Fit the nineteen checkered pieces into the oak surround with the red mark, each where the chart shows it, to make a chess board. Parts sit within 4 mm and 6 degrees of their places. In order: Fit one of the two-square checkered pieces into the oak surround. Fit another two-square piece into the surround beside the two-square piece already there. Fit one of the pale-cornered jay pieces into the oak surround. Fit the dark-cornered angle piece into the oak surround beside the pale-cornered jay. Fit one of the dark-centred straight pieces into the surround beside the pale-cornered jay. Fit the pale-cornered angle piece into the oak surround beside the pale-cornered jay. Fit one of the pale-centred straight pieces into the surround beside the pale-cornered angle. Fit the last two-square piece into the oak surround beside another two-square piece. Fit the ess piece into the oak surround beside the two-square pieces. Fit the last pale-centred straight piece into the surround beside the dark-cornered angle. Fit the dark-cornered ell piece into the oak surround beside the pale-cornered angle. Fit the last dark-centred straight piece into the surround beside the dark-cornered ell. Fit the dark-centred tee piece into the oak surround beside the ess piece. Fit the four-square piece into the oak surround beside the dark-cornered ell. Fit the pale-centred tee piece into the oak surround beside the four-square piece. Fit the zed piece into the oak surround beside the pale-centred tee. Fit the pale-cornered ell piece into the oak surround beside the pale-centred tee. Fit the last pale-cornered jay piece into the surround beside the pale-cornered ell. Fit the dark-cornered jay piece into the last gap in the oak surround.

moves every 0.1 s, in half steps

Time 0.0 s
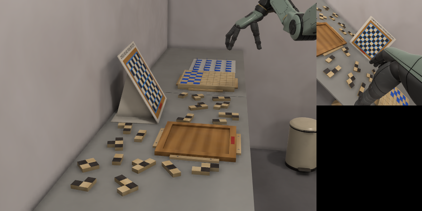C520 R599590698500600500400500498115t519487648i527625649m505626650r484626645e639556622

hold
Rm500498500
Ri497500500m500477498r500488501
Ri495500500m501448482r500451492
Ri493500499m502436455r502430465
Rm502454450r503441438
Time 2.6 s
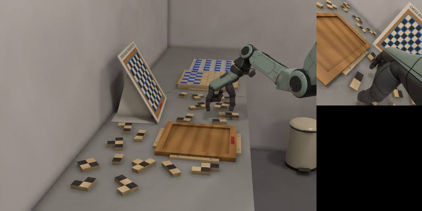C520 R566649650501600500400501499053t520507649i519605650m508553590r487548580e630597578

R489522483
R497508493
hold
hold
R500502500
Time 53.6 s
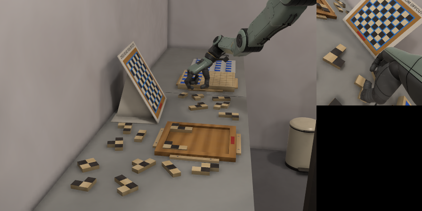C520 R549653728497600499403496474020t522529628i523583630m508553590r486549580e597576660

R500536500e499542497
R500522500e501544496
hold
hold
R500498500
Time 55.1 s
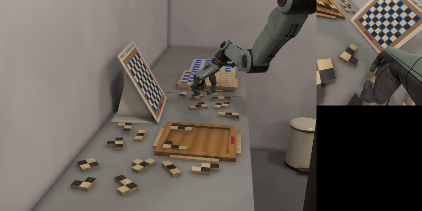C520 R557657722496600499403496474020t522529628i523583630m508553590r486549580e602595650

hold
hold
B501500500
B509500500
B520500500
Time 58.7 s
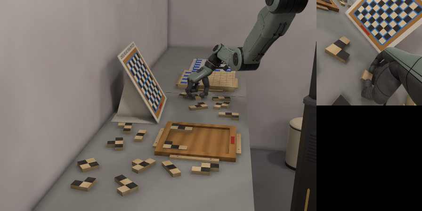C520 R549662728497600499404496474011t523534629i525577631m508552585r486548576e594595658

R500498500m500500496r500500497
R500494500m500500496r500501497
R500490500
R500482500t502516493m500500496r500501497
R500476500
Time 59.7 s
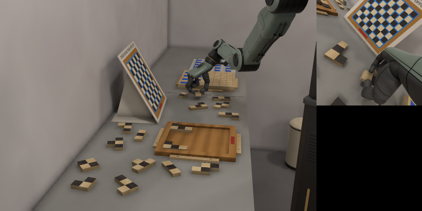C520 R549657728496600499404496474012t523534630i524576631m508554576r486551568e594596657

hold
R493488486500504500500
R485478469500506500500
R478480450500508500500
R473484435500512500500
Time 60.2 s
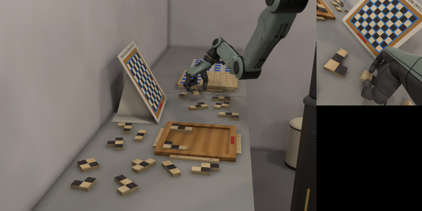C520 R546653722496600500402496478012t523534630i524576631m508554576r486551568e593602650

R470488425498512499500
R461494413498512499500
R457500401500514500500
R454502387500514500500
R452500380498512499500
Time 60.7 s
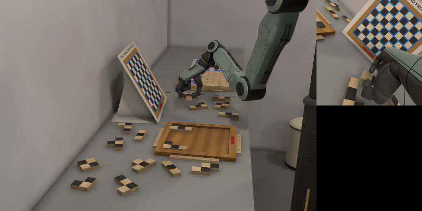C520 R534651693498600501400498492012t523534630i524576631m508554576r486551568e593617625

R450500379498508499500
R450502379498506499500
R447502380498506499500
R447500380
R443500382500502500500
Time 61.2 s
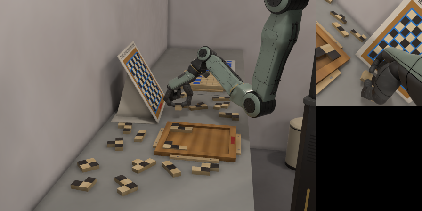C520 R520651660499600501400500498012t523534630i524576631m508554576r486551568e596625601

R439500384500504500500
R436500394497506501500
R429500404497508501500
R421502420500512500500
R412504438500518500500
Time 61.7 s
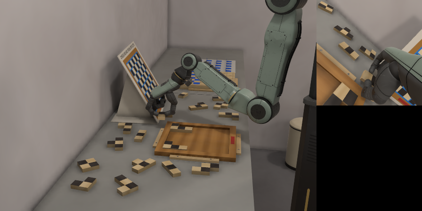C520 R501652633501600501400501507012t523534630i524576631m508554576r486551568e598626591

R420508462499520502500
R445510486499516502500
R471508498499510502500
R489504502
Rt501516492
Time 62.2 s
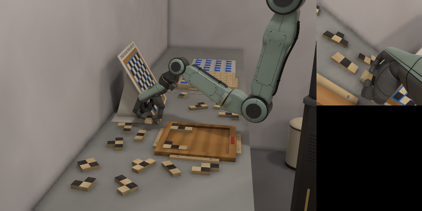C520 R490653630501600501402501517012t523534630i524576631m508554576r486551568e592625592

hold
hold
B496500500
B485500500
B471500500
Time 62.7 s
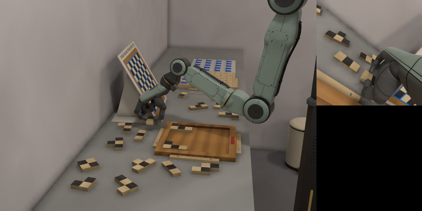C520 R493654628501600500402501517012t523534630i524576631m508554576r486551568e594625590

B460500501
B454500501
B453500501
R499500502 B457500500
B466500500
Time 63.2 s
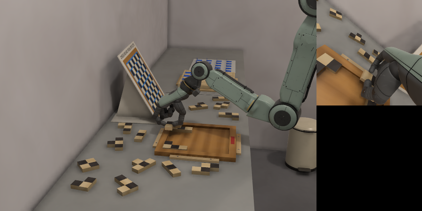C520 R511653612501600501402500517012t523534630i524576631m508554576r486551568e612625575

B479500500
hold
hold
hold
hold
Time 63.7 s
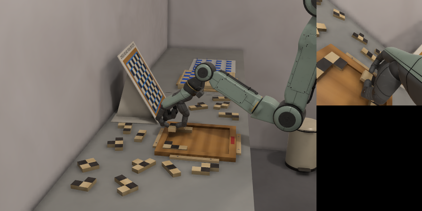C520 R514654610501600501402501517012t523534630i524576631m508554576r486551568e616625571

hold
hold
hold
hold
R499512502
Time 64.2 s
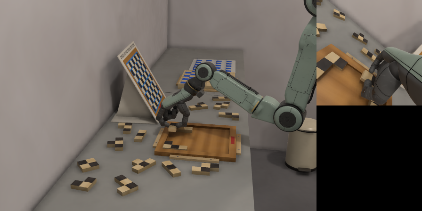C520 R514654609501600501402501517012t523534630i524576631m508554576r486551568e616625571

R500520500501498498500
R500516500
R500508500
R500508500
R500510500
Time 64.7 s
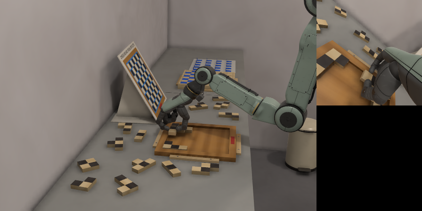C520 R514658609502600501401501516012t523534630i524576631m508554576r486551568e617626571

R500510500
R500512500t500516492
R500510500
R499506502
R499504504
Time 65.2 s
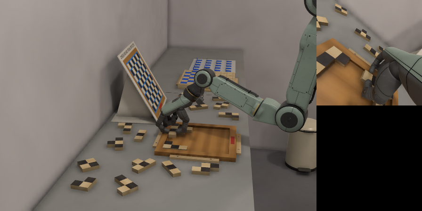C520 R514660609502600501401502516012t522534630i523576631m508554576r486551568e617626571

R498502506
R498500503
R497498501
hold
hold
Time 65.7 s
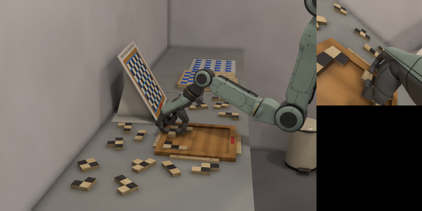C520 R514660610502600501401501517012t522534630i523576631m508554576r486551568e617626571

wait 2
R498500499t500513494i502489495
Rt500504498i501496499
Rt500499500i500501500
R500502500
Rt500498500i500502500
